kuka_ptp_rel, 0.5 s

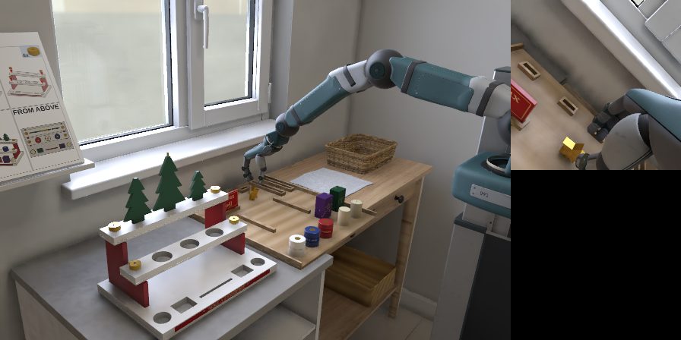R joints 87 71 60 13 -1, 108 -738 888, -1 0 -100, 5 -100 0, 30, tips 15 24 124, 21 69 125, 4 70 125. Torso joints 740. Base. Camera 1127 214 1439, -69 -64 -35, -69 72 3

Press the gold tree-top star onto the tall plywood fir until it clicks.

PTP_REL {A1 0.04, A2 6.16, A3 -5.18, A4 -1.03, A5 -0.02}
GRIP(30.2)
